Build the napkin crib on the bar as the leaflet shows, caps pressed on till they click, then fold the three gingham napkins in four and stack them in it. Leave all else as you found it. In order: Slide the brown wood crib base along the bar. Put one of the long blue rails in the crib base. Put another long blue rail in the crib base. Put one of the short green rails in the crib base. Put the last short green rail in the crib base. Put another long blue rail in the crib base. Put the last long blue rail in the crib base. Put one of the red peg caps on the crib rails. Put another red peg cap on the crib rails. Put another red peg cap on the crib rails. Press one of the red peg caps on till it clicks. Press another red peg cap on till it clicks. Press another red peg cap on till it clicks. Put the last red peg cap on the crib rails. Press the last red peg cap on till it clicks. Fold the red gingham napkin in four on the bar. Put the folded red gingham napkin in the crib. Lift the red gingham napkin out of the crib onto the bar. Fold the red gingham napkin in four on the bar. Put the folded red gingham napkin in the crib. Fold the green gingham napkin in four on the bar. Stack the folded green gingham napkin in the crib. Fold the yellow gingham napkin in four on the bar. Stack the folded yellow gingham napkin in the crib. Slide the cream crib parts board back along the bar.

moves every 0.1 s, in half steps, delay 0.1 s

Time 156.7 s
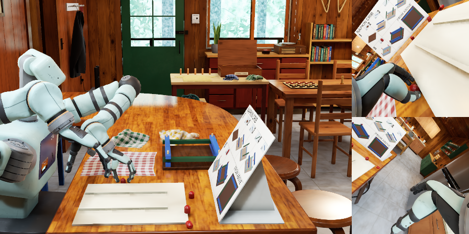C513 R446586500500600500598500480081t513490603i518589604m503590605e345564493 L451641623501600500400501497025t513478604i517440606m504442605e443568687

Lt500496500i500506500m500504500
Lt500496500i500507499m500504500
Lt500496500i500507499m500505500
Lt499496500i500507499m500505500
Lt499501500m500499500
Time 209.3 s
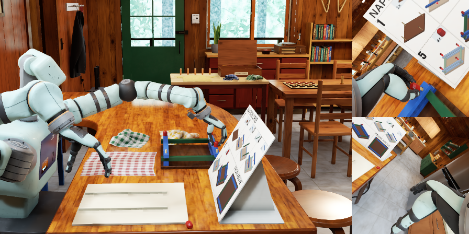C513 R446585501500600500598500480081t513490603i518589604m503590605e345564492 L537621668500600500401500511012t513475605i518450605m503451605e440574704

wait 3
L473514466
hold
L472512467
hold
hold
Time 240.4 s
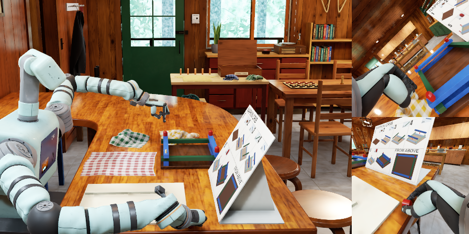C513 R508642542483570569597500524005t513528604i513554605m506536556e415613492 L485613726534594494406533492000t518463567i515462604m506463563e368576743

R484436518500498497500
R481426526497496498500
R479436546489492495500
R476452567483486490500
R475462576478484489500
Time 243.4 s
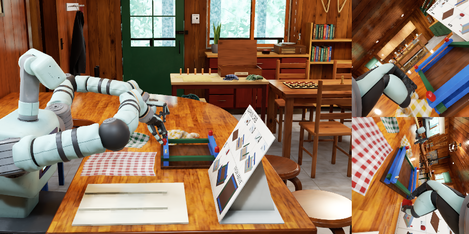C513 R486611642543589483542497591005t513528604i513554605m506537554e446577553 L485613726534594494406533492000t518463567i515462604m506463563e368576743

R484506560487484481500
R488512561488482479500
R495518558492480477500t502507498
R502524556494480478500
R503534544496484482500
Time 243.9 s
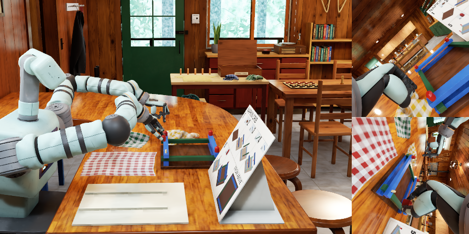C513 R485613660562576483526500597005t513528604i513554605m506537554e445579569 L484613726534594494406533492000t518463567i515462604m506463563e368576743

R501542530498490489500
R495538514499494494500
R493528503
R492516497
hold
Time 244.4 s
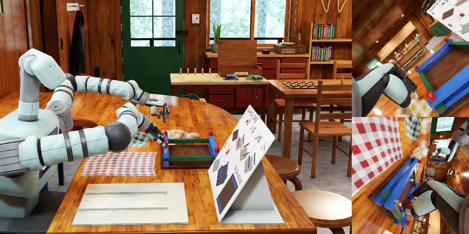C513 R487622666569571486519501598005t514528604i513554605m506537554e445586576 L485613726534594494406533492000t518463567i515462604m506463563e368576743

hold
hold
Rt500507498
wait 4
R494502495
R495504494
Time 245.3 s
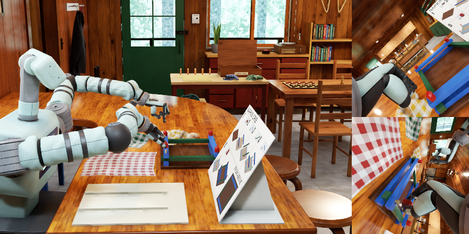C513 R487622666569571486519501598005t514528604i513554605m506537554e445586575 L485613726534594494406533492000t518463567i515462604m506463563e368576743

R496506495
R495508496500500500500
R492508497
R492508497
R492508497
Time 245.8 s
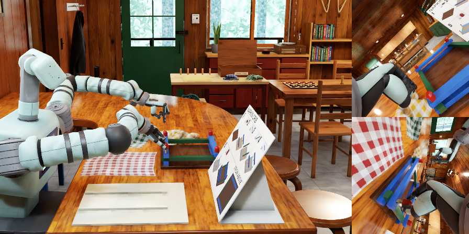C513 R487623665569571486519500598005t514528604i513554605m506537554e445587575 L485613726534594494406533492000t518463567i515462604m506463563e368576743

R492508497
R492508497
R492508497
R492508497
R492510497t499506499
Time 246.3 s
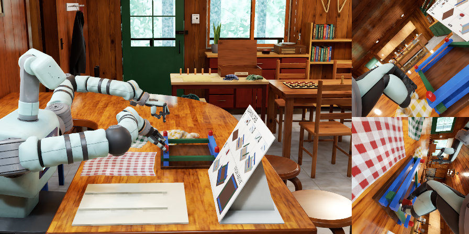C513 R487625665569571486519500598005t514528604i513554605m506537554e445588575 L485613726534594494406533492000t518463567i515462604m506463563e368576743

hold
hold
hold
R494502495
Rt501507498
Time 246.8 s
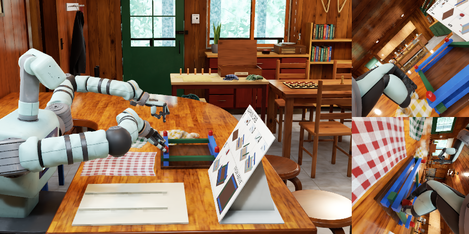C513 R487626665569571486519500598005t512527605i513553605m506537554e445589575 L484613726534594494406533492000t518463567i515462604m506463563e368576743

Rt500504499i500496499
Rt500499500i500499500
Ri500501500
Rt500498500i500502500
Rt500498500i500502500
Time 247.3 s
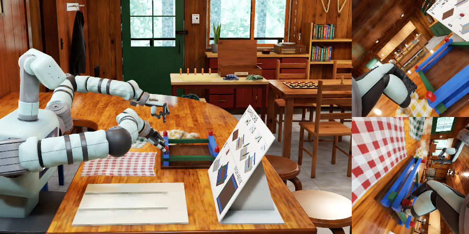C513 R487627665569571486519500598007t513526605i513554606m506537554e445589575 L484613726534594494406533492000t518463567i515462604m506463563e368576743

Rt500497500i500503500
Rt500491500i500506500m500499502
Rt500493500i500504500m500500505
hold
Rm500500505
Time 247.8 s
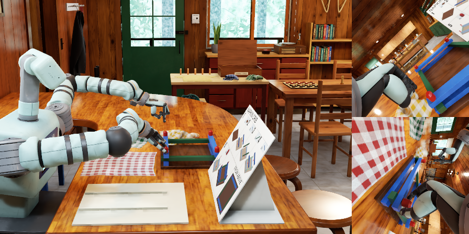C513 R487627665569571486519500598016t512519605i513560606m506537556e445589575 L485613726534594494406533492000t518463567i515462604m506463563e368576743

Rm500499504
hold
hold
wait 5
R492502494
hold
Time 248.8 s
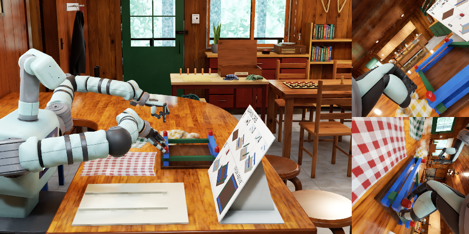C513 R487627665569571486519500598018t512518605i513561606m506536562e445589575 L485613726534594494406533492000t518463567i515462604m506463563e368576743

R494502495
hold
hold
R485482497
R478462496e498486503
R473450486502506504500
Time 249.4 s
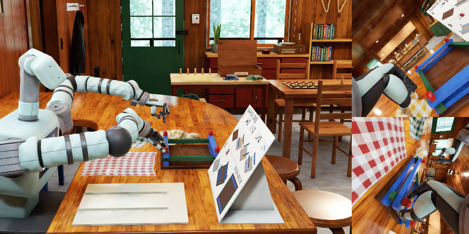C513 R486625665569571486519500598018t512518605i513561606m506536562e445588574 L485613726534594494406533492000t518463567i515462604m506463563e368576743

R472450470504514508500
R478464455506520512500
R485478445507522515500
R489484440506524516500
R489484440506526516500
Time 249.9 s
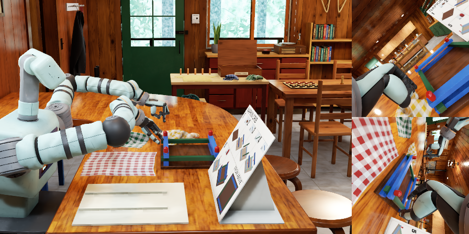C513 R482614656561577481532498595018t512518605i513561606m506536562e445579568 L484613726534594494406533492000t518463567i515462604m506463563e368576743

R486486441508526516500
R486486441508526516500
R488484442506526516500
R489484440506526516500
R489486440507526515500
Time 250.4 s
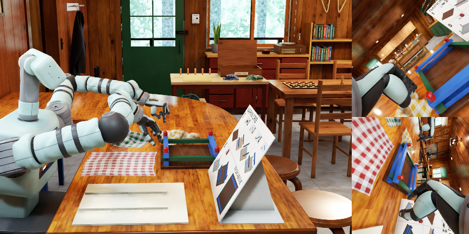C513 R480611639544586474554498584018t512518605i513561606m506536562e445573557 L484613726534594493406533492000t518463567i515462604m506463563e368576743

R489488440509526514500
R488492437511526513500
R487496436513526509500
R488496435513524509500
R490498436513524509500
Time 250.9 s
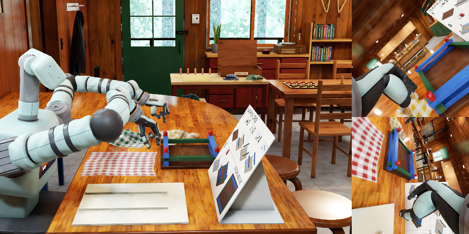C513 R477608623527593475573497569018t512518605i513561606m506536562e442568543 L485613726534594493406533492000t518463567i515462604m506463563e368576743

R488498437514526508500
R488498437514526508500
R487498436513526509500
R488498435513526509500
R488500435514524508500
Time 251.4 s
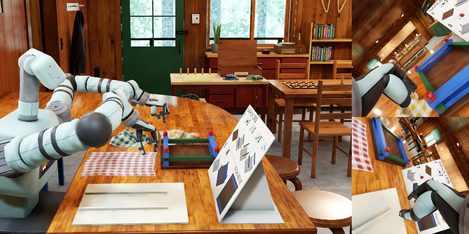C513 R475608605514597483587496549018t512518605i513561606m506536562e436566526 L485613726534594493406533492000t518463567i515462604m506463563e368576743

R490498436514524508500
R490498436514526508500
R488498437514524508500
R488500445511522508500
R491500454508518506500
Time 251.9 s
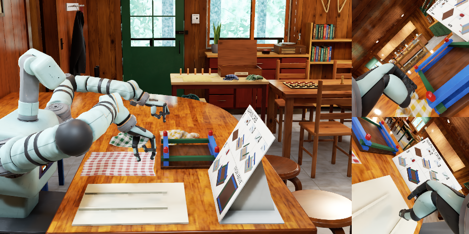C513 R473608587504600495596497526018t512518605i513561606m506536562e427567510 L485613726534594493406533492000t518463567i515462604m506463563e368576743

R492498467506514505500
R492498477505510504500
hold
hold
hold
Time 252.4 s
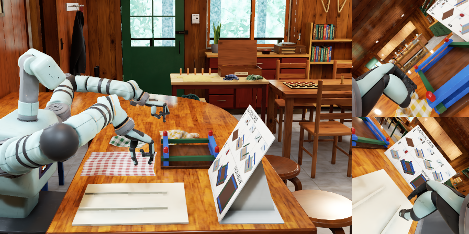C513 R472608579500600500599500515018t512518605i513561606m506536562e421568503 L484613726534594494406533492000t518463567i515462604m506463563e368576743

hold
hold
R493498503
hold
hold
hold
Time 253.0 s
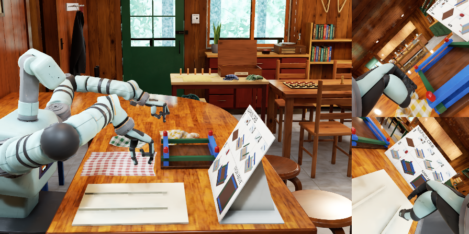C513 R472608579500600499599500515018t512518605i513561606m506536562e421567504 L484613726534594494406533492000t518463567i515462604m506463563e368576743

L496480499
L495464494
L496472465500504500500
L498490434500508500500
L500504421500510500500
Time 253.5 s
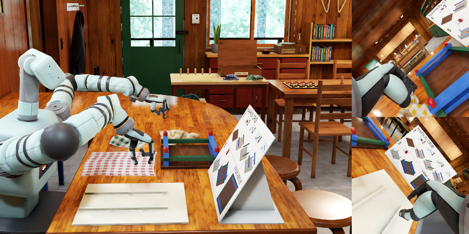C513 R472608580500600499599500515018t512518605i513561606m506536562e421567504 L485608721534594493406533494000t518463567i515462604m506463563e369576743

L500508418500512500500
L498510417498512499500
L497512419498512499500
L498512420500512500500
L498510420499510502500
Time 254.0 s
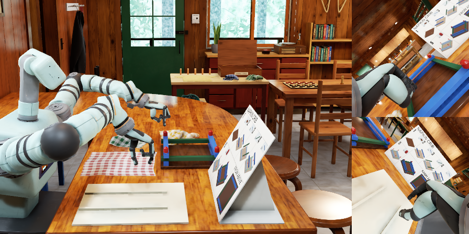C513 R472608579500600499599500515018t512518605i513561606m506536562e421567504 L486611698533594490406533504000t518463567i515462604m506463563e377575743

L497510419497510500500
L498512417498512499500e601494479
L500512418500512500500
L498510420500510500500
L498514432498510499500
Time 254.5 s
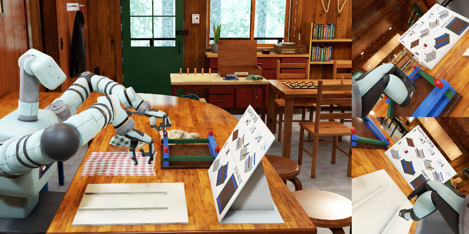C513 R472608579500600499599500515018t512518605i513561606m506536562e421568504 L486614676531594486406533513000t518463567i515462604m506463563e392573740

L497520446498508499500
L495522469500504500500
L495522489
L494514498
hold
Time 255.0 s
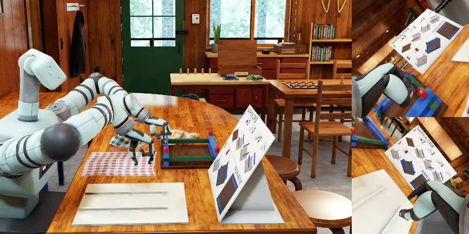C513 R472608579500600500599500515018t512518605i513561606m506536562e421567504 L487619666531594485407533517000t518463567i515462604m506463563e402574738

hold
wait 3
L497500498
hold
hold
hold
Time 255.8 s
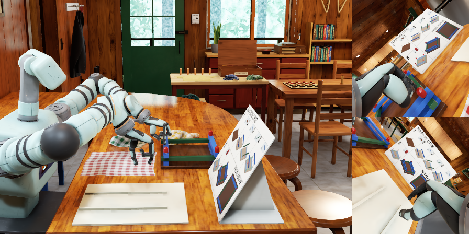C513 R472608579500600500599500515018t512518605i513561606m506536562e421567504 L487620666531594485407533517000t518463567i515462604m506463563e402574738

L496502499
L496504499
L496506499
L494506498
L494506498
L496504499
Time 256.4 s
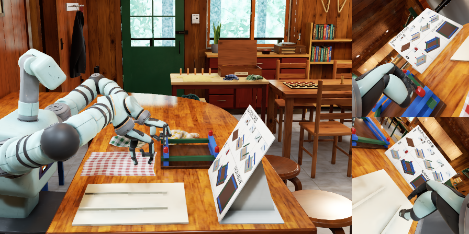C513 R472608579500600500599500515018t512518605i513561606m506536562e421567504 L487621666531594485407533517000t518463567i515462604m506463563e402574738

L496504499
L496506499
hold
L496504499
L497506498
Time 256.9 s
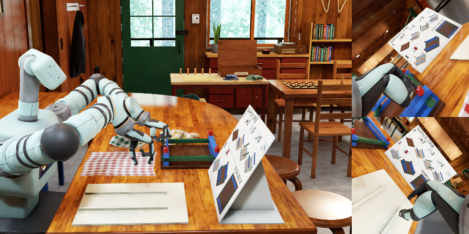C513 R472608579500600500599500515018t512518605i513561606m506536562e421567504 L487622666531594485407533517000t518463567i515462604m506463563e402575738

L495506496
L494506498
L496508499
L496510499i499498501
hold
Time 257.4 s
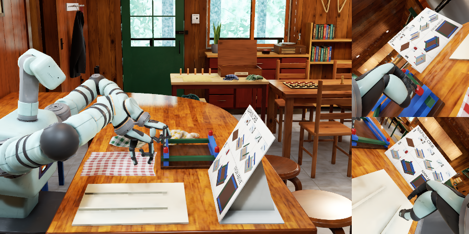C513 R472608579500600500599500515018t512518605i513561606m506536562e421567504 L487623666531594485407533517000t518463567i515462604m506463563e403575738

L497512498i499498501
L498514499i499498501
L498516499
L500518497
L501520498
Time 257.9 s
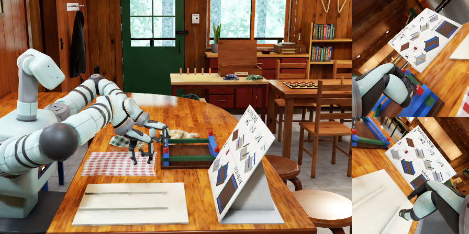C513 R472608579500600500599500515018t512518605i513561606m506536562e421568504 L486623666531594485407534517000t518463567i514460605m506463563e403575738

Li499498501
R500504500 L498504499500500500500i499497501
L498504499500500503500
Li500499500
hold
R493498500 L496506499500500500500
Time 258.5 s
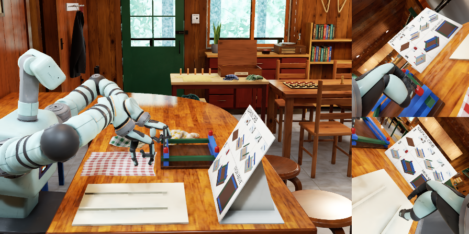C513 R472609579500600500599500515018t512518605i513561606m506536562e421568504 L487622666531594485407533517000t518463567i515461604m506463563e403575738

hold
L497504498
L498494499500500503500
L498480499501500506500
L500476497505500511500i500502499
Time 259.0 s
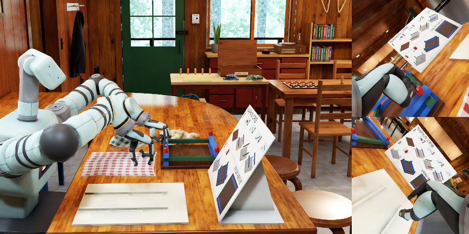C513 R472609579500600500599500515018t512518605i513561606m506536562e421568503 L487622666530594485407533517000t518463567i514459605m506463563e403575738

L499482494510500517500i500503499
L499490494511500523500
L501492496511500523500
L501494496511500523500i500501500
L501494496512500524500
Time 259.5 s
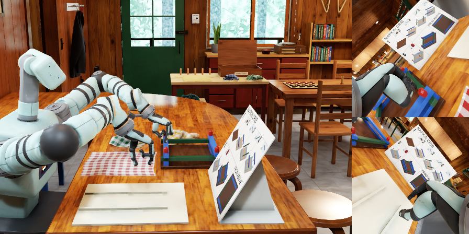C513 R472609579500600500599500515018t512518605i513561606m506536562e421568503 L487618666514599492403516519000t518463567i515461604m506463563e407571734

L501494496510500520500i500499500
L498494496506500512500i500499501
L495496496504500505500
hold
hold
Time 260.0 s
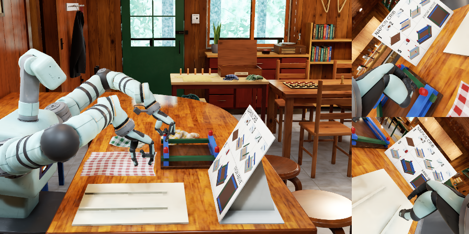C513 R472609579500600500599500515018t512518605i513561606m506536562e421568503 L488616665500600500402500520000t518463567i515460604m506463563e412567730

hold
hold
Lt500500505i499495502
Lt499504520i498480504
Lt497521534i498466503
Lt496541531i499459498
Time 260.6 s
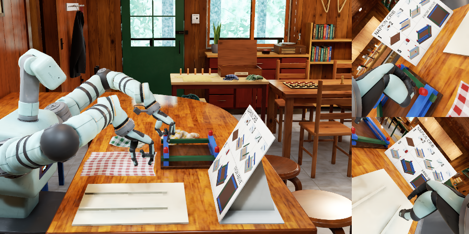C513 R472609579500600500599500515018t512518605i513561606m506536562e421568503 L488617665500600500402500520000t517464579i513448607m506463563e412567730

Lt496543517i500469496
Lt498528504
Lt499513499
Lt500505499
Lt500503499
hold
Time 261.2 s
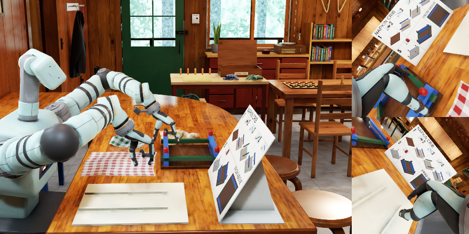C513 R472609579500600500599500515018t512518605i513561606m506536562e421568503 L488617665500600500402500520059t513510604i513413604m506463563e412567730

L496502499t500498501i500503501
L496506499t500492501i500508501
L496510499t500487501i500512501
L496516499i500510500
L494520498t500491500
L494522498t500495499i500506499
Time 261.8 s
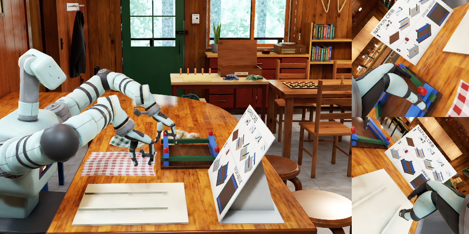C513 R472609579500600500599500515018t512518605i513561606m506536562e421568503 L488619666500600500402500520043t513500606i513425606m506463563e413568730

L494522501t500497498i500510499
L494522501t500493499i500511500
L496520499t500490500i500505500
L494516498t500489500i500505500
L494512498t500495500i501507499m500500499
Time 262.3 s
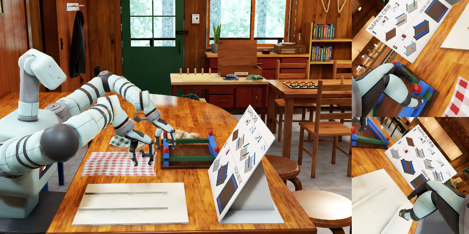C513 R472609579500600500599500515018t512518605i513561606m506536562e421568503 L488625666500600500402500520027t513489604i513437605m506463563e414570730

Lt500501500i500502500m499500500
Lt500498500
Lt500490498i500508498m500500499
Lt500498500i499500500m501500500
Lt499500500
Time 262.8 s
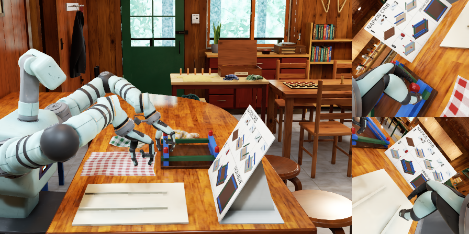C513 R472609579500600500599500515018t512518605i513561606m506536562e421568503 L488626666500600500402500520017t513482604i513441605m505463562e414571730

Lm500500501
Lt500501500
Li500499500
Lt500497500i500503500
Lt500495500i500505500
hold
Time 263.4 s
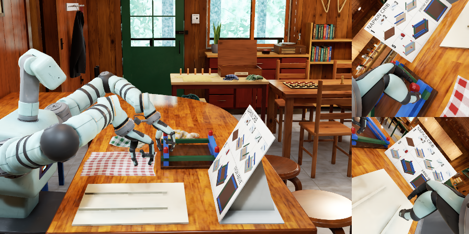C513 R472609579500600500599500515018t512518605i513561606m506536562e421568503 L488626666500600500402500520016t513481604i512441605m505463563e414571730

Lt500496500i500505500
Lt500496500i501505500
Li501505500
Lt500496500i501505500
Lt500498499i500503499
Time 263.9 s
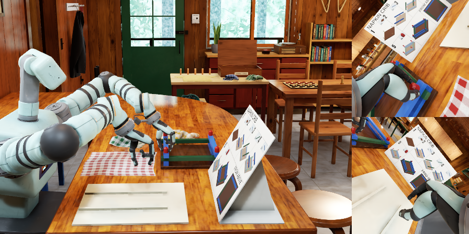C513 R472609579500600500599500515018t512518605i513561606m506536562e421568503 L488626666500600500402500520007t513475605i513448606m505463563e414571730

Lt501494498i501507497m500500498
Lt501493498i501508497m500500497
Lt500492498
Lm500500497
L496500499500498500500m500500497
Lt501493498
hold
Lm500500497
L496498499
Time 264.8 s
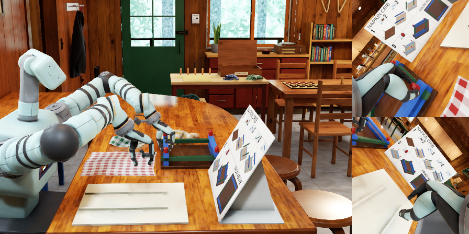C513 R472609579500600500599500515018t512518605i513561606m506536562e421568503 L488627666500600500402500519006t513475604i513449605m506463557e414571730

hold
L494496498m500500498
hold
L496496499
L496494499
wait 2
